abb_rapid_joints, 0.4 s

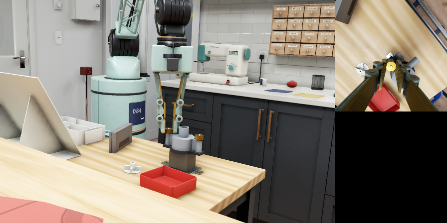R joints 37 44 95 0 40 13, 693 -493 948, 1 0 -100, 77 64 0, 23. Torso joints 153. Camera 1314 -1351 1196, -58 79 -19, 80 60 4
MoveAbsJ [36.6,44.2,95.5,0.1,40.0,13.3], vmax, fine, tool0;
g_MoveTo 22.8;
Set_torso [153.4];

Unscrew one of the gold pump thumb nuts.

MoveAbsJ [36.5,44.2,95.5,-0.7,40.0,-24.6], vmax, fine, tool0;
g_MoveTo 0.3;
